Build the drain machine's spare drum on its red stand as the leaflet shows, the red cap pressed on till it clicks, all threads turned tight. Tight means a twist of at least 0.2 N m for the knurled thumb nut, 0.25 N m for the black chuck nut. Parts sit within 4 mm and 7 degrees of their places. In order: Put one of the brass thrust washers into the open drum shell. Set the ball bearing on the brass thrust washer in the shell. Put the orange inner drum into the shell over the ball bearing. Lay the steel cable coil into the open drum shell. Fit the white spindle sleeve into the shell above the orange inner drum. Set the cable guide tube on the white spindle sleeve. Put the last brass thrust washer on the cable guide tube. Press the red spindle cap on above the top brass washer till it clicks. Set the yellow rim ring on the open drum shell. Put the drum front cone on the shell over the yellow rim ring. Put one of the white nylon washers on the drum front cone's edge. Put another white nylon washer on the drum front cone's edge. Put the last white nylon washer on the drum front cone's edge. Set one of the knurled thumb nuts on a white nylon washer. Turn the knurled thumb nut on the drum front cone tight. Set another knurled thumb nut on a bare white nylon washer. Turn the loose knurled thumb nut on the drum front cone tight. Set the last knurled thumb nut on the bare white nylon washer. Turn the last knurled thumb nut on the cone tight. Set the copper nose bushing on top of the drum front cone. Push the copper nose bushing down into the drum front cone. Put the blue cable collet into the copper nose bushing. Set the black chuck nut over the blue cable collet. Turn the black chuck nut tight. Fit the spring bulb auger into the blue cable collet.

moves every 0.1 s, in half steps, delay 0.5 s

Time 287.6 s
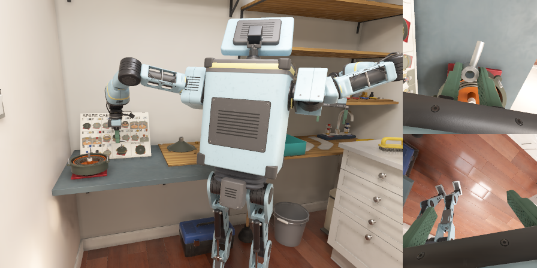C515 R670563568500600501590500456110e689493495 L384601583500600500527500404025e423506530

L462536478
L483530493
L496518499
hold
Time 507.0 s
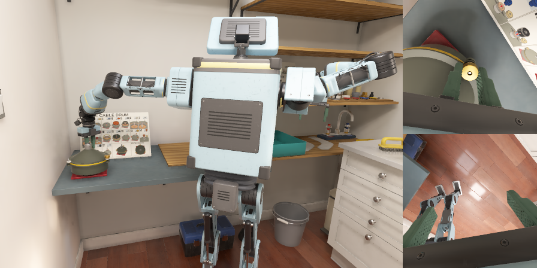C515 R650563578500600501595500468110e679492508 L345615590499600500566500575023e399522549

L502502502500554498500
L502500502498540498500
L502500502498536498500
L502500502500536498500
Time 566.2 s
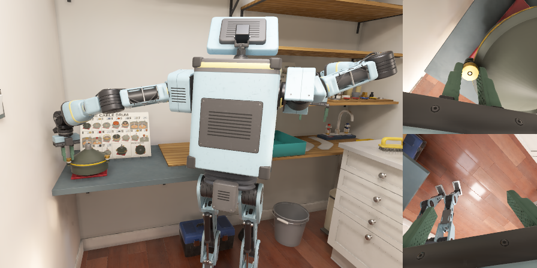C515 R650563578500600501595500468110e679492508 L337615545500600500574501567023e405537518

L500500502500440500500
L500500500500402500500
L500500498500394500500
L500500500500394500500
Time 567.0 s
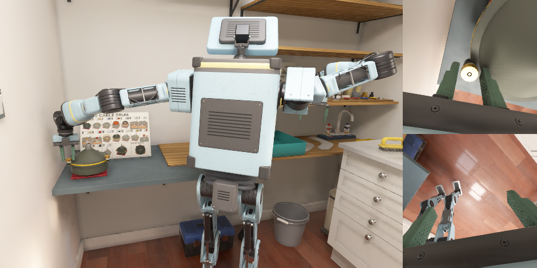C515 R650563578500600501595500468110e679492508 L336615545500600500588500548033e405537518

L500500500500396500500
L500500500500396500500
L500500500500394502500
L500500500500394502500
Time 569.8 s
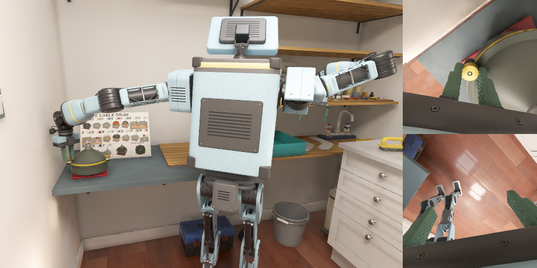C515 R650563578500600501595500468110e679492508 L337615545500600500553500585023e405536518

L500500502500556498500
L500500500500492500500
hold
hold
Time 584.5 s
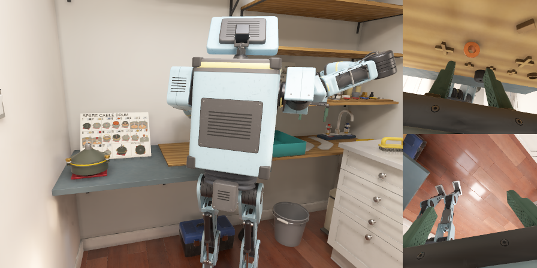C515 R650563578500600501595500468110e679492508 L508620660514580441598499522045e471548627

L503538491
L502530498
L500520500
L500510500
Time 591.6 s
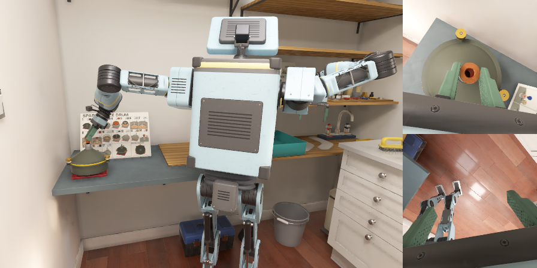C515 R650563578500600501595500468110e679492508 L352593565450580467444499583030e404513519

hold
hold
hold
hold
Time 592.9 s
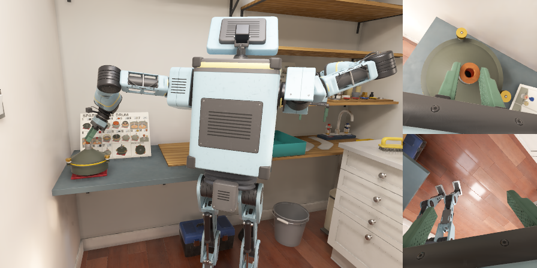C515 R650563578500600501595500468110e679492508 L352594564450580467443499583030e404514519

L500500500500500498500
hold
hold
hold
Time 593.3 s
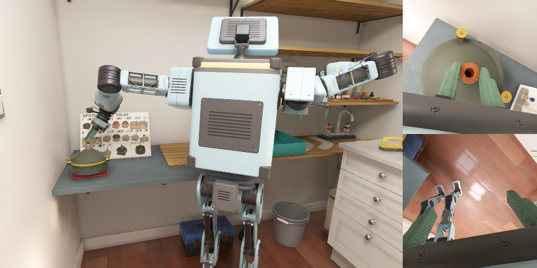C515 R650563578500600501595500468110e679492508 L352595564449579466444499583030e404514520

hold
hold
hold
hold
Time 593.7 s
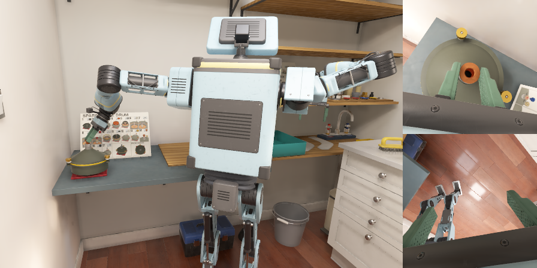C515 R650563578500600501595500468110e679492508 L352595564450579466444499583030e404514520

L500502500
L500506500
L500510500
L500514500502500498500
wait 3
L500506500
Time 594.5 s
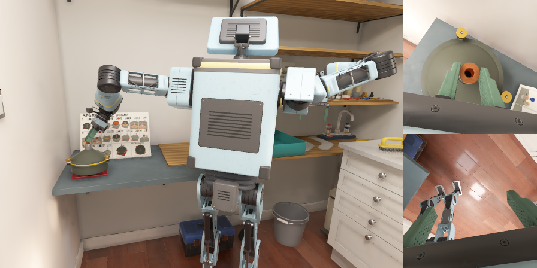C515 R650563578500600501595500468110e679492508 L352595564449579466444499583030e404514520

L500502500500500498513
L500500500
hold
hold
L502498500
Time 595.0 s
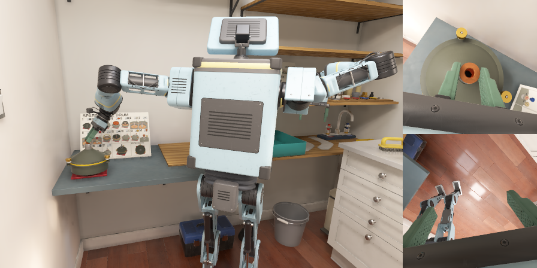C515 R650563578500600501595500468110e679492508 L352595564449579466443499582030e404514520

L502490500502500498500
L504482501503500495500
L505484503508500488500
L505490503511500484500
L503492504513500482500
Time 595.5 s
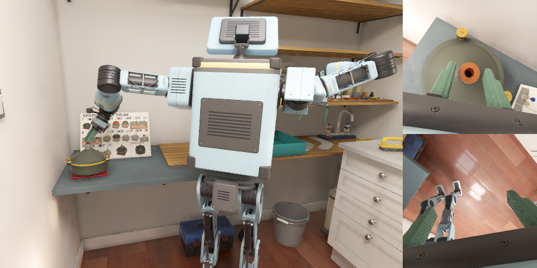C515 R650563578500600501595500468110e679492508 L352595565450580466444499583043e404514520

L505494503513500482500
L503494504513500482500
L503494504513500482500
L502494502513500482500
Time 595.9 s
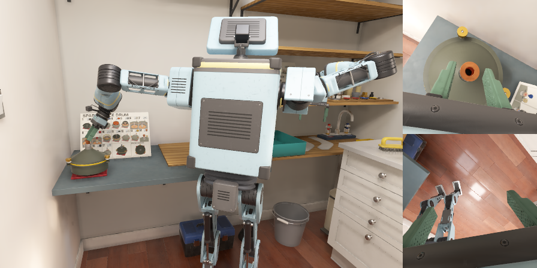C515 R650563578500600501595500468110e679492508 L353592565453583469444499583043e405513518

L502494500513500480500
L500496500513500480500
L498496502513500482500
L498496500513500482500
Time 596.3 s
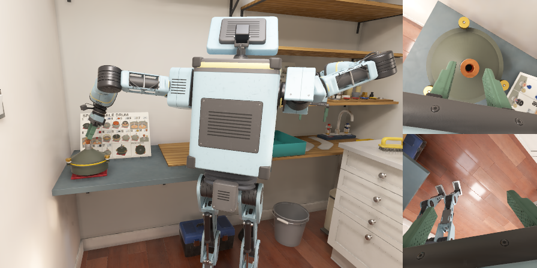C515 R650563578500600501595500468110e679492508 L354591565465591477444499583043e406514514

L498496498513500482500
L498496498513500482500
L498496498511500484500
L496496499508500488500
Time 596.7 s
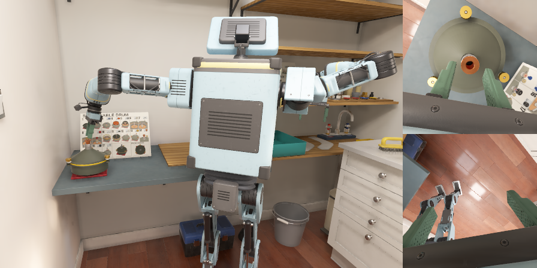C515 R650563578500600501595500468110e679492508 L354590566479597486444499583043e407516511

L496498499505500491500
hold
L500500500
hold
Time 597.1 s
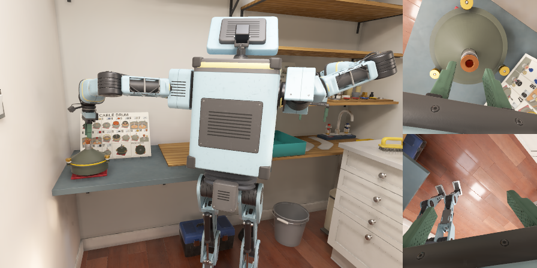C515 R650563578500600501595500468110e679492508 L354589565493600496444499583043e407519510

hold
hold
hold
L500498500
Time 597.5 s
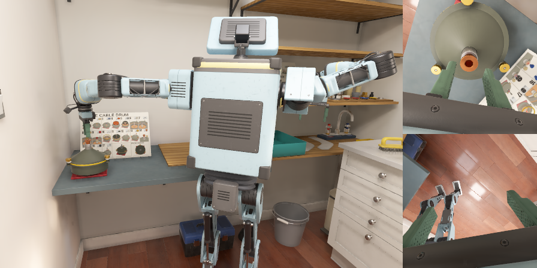C515 R650563578500600501595500468110e679492508 L353588565500600501444499583043e407521511

L500494500
Le502506498
hold
L500500500
hold
L500500500500500500470
L500504500
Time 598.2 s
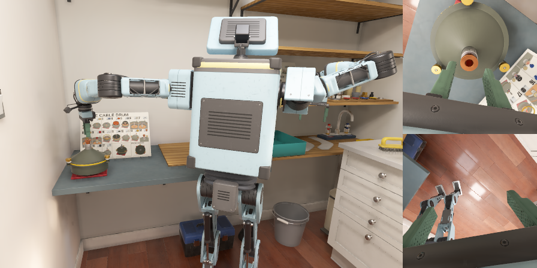C515 R650563578500600501595500468110e679492508 L353588565500600501444499583043e407520511

L500510500
L500514500
L502516500
L502516500
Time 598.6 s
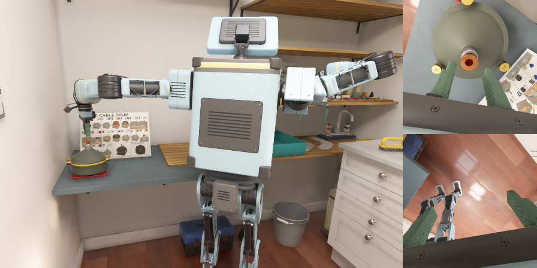C515 R650563578500600501595500468110e679492508 L353587565500600501444499583043e407521511

L500514500
L500510500
L500506500
L500506500
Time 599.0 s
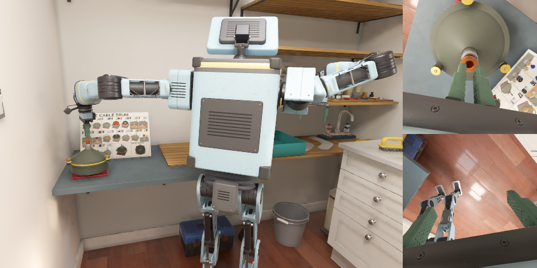C515 R650563578500600501595500468110e679492508 L353590565500600500444500583013e407522511

L500510498
L500512500
L500512500
L500516500
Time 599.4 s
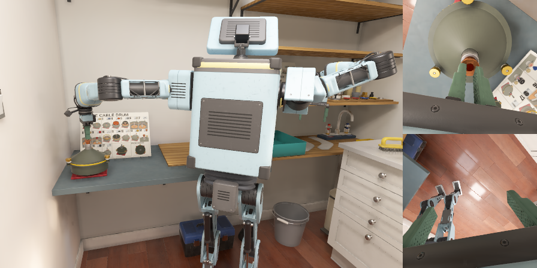C515 R650563578500600501595500468110e679492508 L354592565500600501444499583013e407523511

L500520500
L500526500
L500530500
L498532500
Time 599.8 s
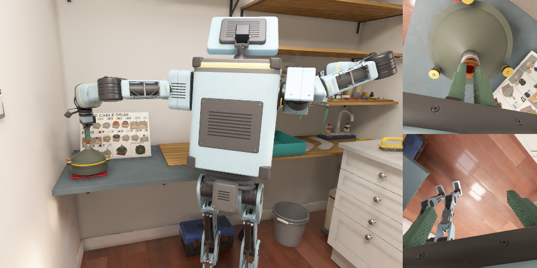C515 R650563578500600501595500468110e679492508 L354594565500600501444499583013e407524511

L498534500
L500538500
L500540500
L500540500
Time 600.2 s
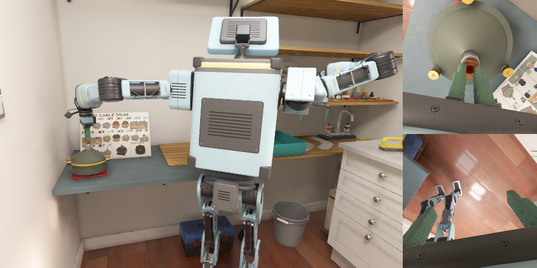C515 R651564578500600501595500468110e679492508 L354594565499600501444499583013e407524511

L500538500
L500534500
hold
hold
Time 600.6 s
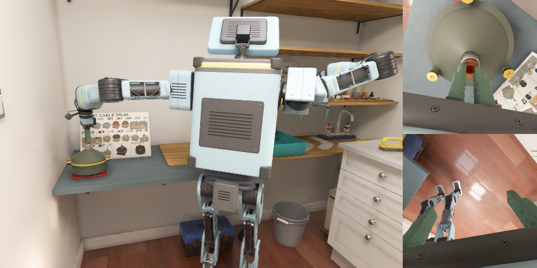C515 R651564578500600501595500468110e679492508 L354596565499600501443499582013e407525511

L500518500
L502500502500500498525
L504482501
L509466505
L531454513500502500500
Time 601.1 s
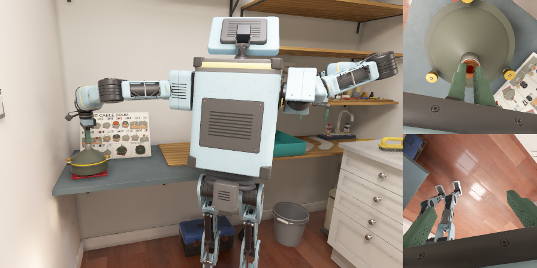C515 R651564578500600501595500468110e679492508 L354597565499600501443499582013e407526512

L555452525500506500500
L575464536500508498500e511484482
L591480543500510498500
L597494548500512500500
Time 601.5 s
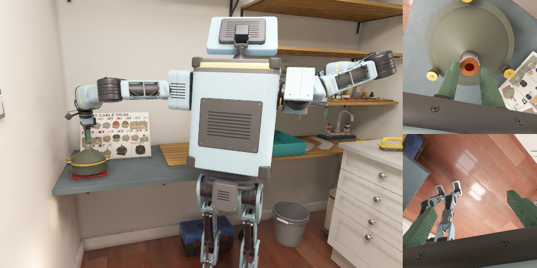C515 R650563578500600501595500468110e679492508 L354595565500600501444499583037e407524511

L599502548500512500500
L599508548502512498500
L597512548502512498500e491506516
L597514546500514498500e486508525
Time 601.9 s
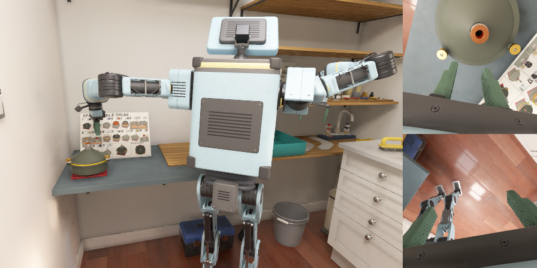C515 R650563578500600501595500468110e679492508 L367586571500600501447499585038e409520508

L597514546500514500500e483506533
L597514546500514500500e481506542
L597514546500514498500e478506550
L599514546500516498500e476508561
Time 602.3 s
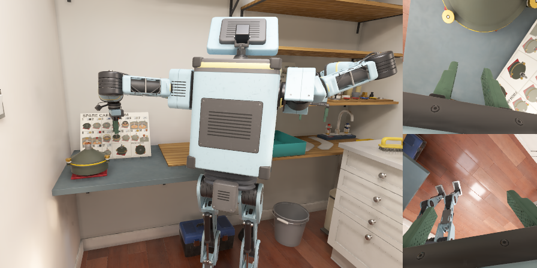C515 R650563578500600501595500468110e679492508 L388587582500600501455499589038e409518508

L599514544500516500500e476510571
L597512544500514500500e477510579
L599512544500514498500e481512590
L598514542500516498500e485512600
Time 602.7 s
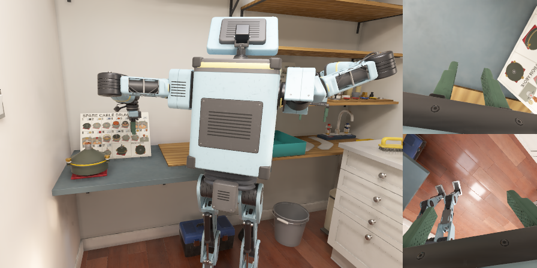C515 R650563578500600501595500468110e679492508 L409590592499600501465499594038e405519515

L598514542500516500500e490514607
L598514540500516500500
L600514540500516500500
L598512540502516500500
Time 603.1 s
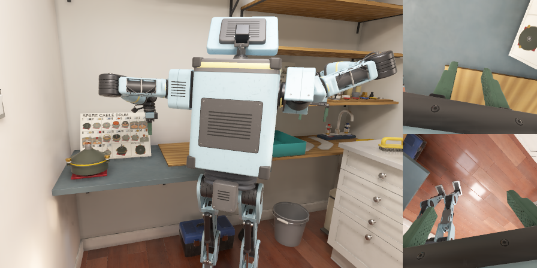C515 R650563578500600501595500468110e679492508 L430593602500600500475499597038e400521530

L598514540500516500500
L600514540500516500500
L600512538500516500500
L598512538500516500500
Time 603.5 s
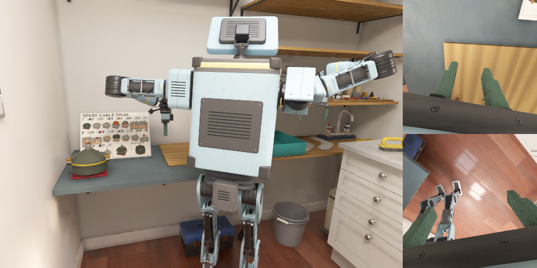C515 R650564578500600500595500468110e679492508 L452596611500600500487500599038e399524554

L600514538502518500500e573512605
L602514537502520500500
L599514536500520500500
L601514535500518498500
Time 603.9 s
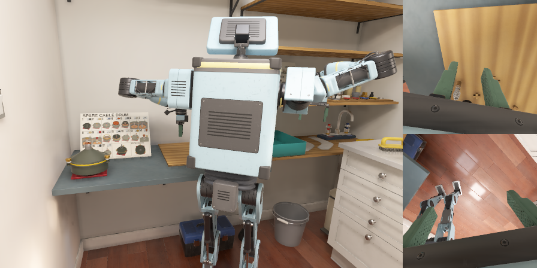C515 R650563578500600501595500468110e679492508 L474599619500600501499499600038e406527582

L601514535500514498500
L601514535502512500500e596510561
L601514535502510500500e598508554
L601512535502510500500e599510544
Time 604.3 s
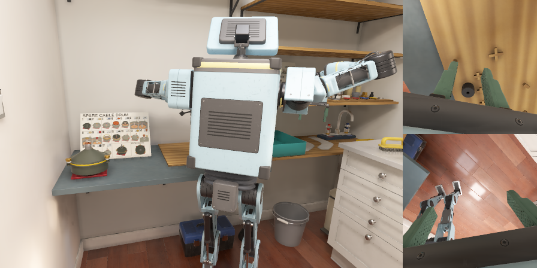C515 R650563578500600501595500468110e679492508 L496602627499600501513499599038e421530605

L601514534500512500500e599514536
L601514535500514500500e602514527
L601516535502514500500e603514521
L601518535502512498500e604514513
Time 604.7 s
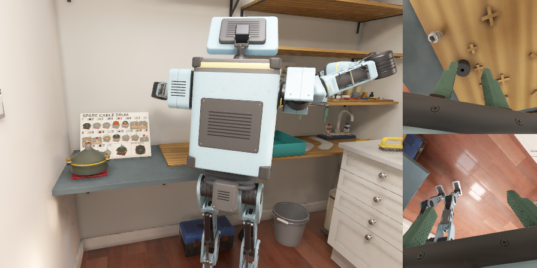C515 R650563578500600501595500468110e679492508 L518605635500600501523499597038e441533620

L599522534500512498500
L597528534502512500500
L595536533502510500500
L578544527502508500500
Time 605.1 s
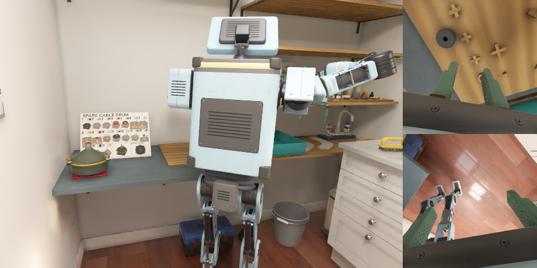C515 R650563578500600501595500468110e679492508 L540608642499600500532500595038e464536628

L557546523502506500500
L531542513
L511532506
L501518504502500498500
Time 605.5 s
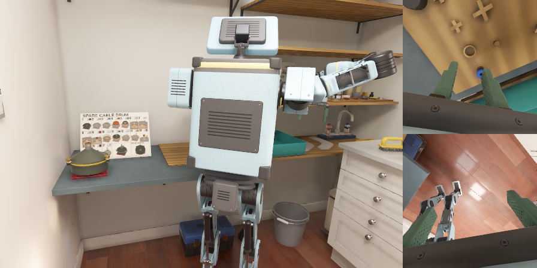C515 R650563578500600501595500468110e679492508 L562614649499600500540500592038e487540629

hold
hold
hold
hold
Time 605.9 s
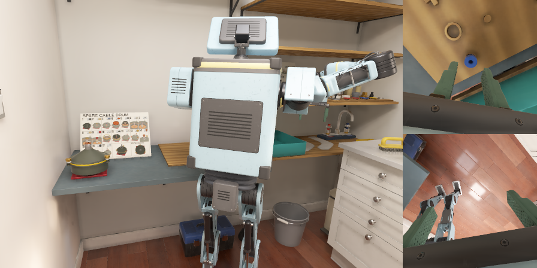C515 R650563578500600501595500468110e679492508 L572623653499600500543500590038e504546625

L500502500
L500504500
hold
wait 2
L502510500
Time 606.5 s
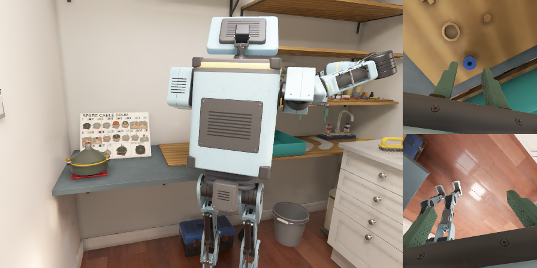C515 R650563578500600501595500468110e679492508 L572624653500600501543499590038e504548625

L502520500
L502528500
L500530502
L500526500e509508494
L500516500
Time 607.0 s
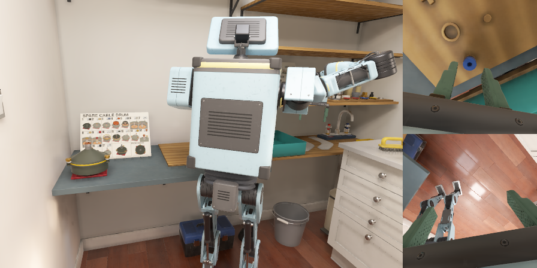C515 R650563578500600501595500468110e679492508 L572625653500600501543499590038e504548625

L502506500
hold
L500500500
L498500502500500500472
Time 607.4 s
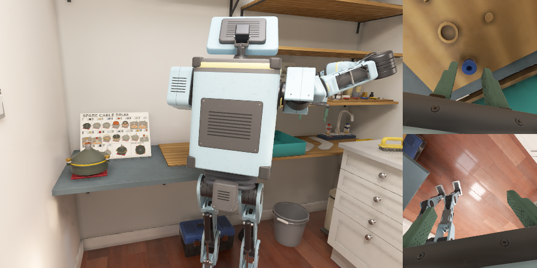C515 R650563578500600501595500468110e679492508 L573630653500600501543499590038e506551623

hold
L500500500
hold
hold
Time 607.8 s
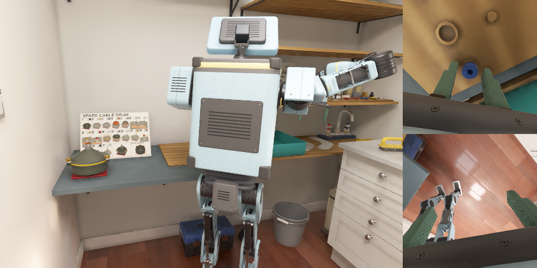C515 R650563578500600501595500468110e679492508 L573632653500600501543499590038e507552623

hold
L500482500
L496462499
L481442493
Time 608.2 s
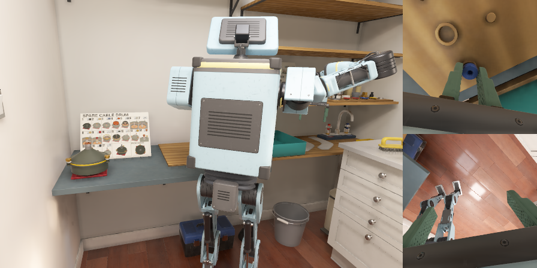C515 R650563578500600501595500468110e679492508 L573632653500600501543499590023e507552623

L461434484
L435436479e415458527
L414448470e400460521
L401460466e391468513
L396470463e391476504
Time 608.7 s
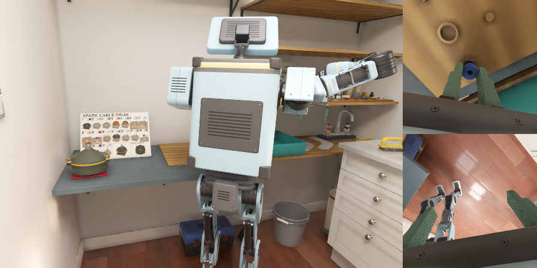C515 R650563578500600501595500468110e679492508 L573628653500600501543499590023e505549624

L394476463
L394480463
L396482463
L396486463496500501500
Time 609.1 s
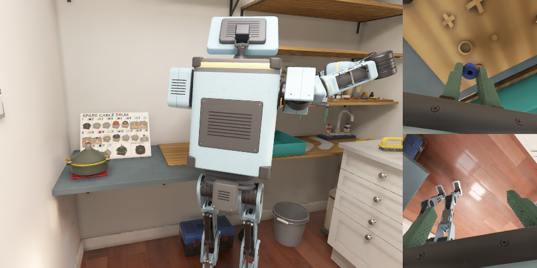C515 R650563578500600501595500468110e679492508 L560615649501600502544498590023e487541629

L394486463
L394484463e401478454
L397484465
L399484465
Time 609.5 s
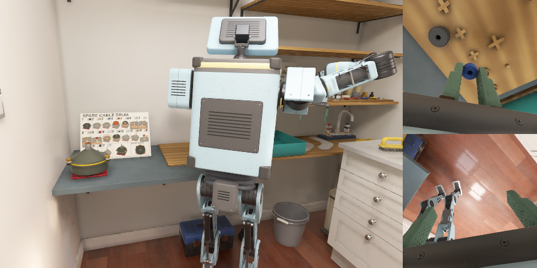C515 R650563578500600501595500468110e679492508 L538609642501600502544498590023e463537628

L398484463
L396484463
L396484463
L398484463
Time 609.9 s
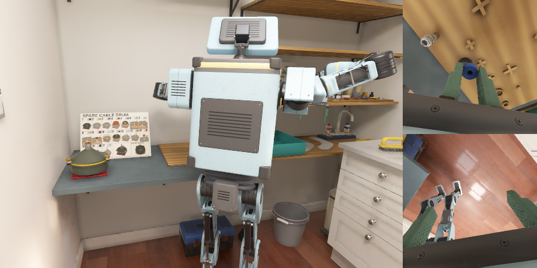C515 R650563578500600501595500468110e679492508 L515606634501600501544499590023e441533620

L400484460
L400484460
L400484460
L398484461
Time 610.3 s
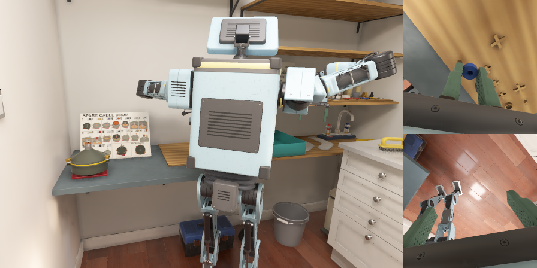C515 R650563578500600501595500468110e679492508 L493602626500600501544499590023e421530604

L398484461e472490369
L400484460500498500500e484496369
L400486458e495494373
L400486458e505488384
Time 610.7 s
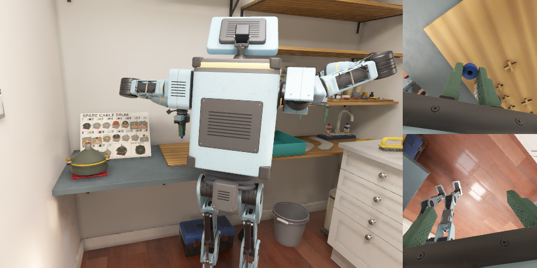C515 R650563578500600501595500468110e679492508 L471599618500600501544499590023e405527580

L400484458e512488392
L401484456e518488404
L399484456e522488413
L399486456e524490425
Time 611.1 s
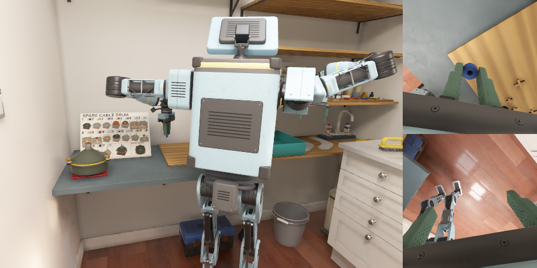C515 R650563578500600501595500468110e679492508 L448595609500600501543499590023e399525552

L399486454e525492435
L401484454e523492443
L401484454e521492454
L401484454e518494464
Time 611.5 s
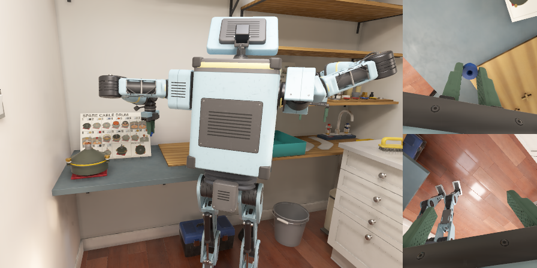C515 R650563578500600501595500468110e679492508 L427592599500600501543499590023e401522528

L401486454e514496473
L401486452e511498480
L401488452e506500489
L401490452
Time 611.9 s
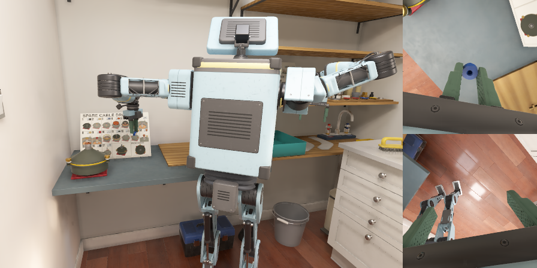C515 R650563578500600501595500468110e679492508 L405588589500600501543499590023e406520513

L401496454
L403506454
L416520461
L434532471
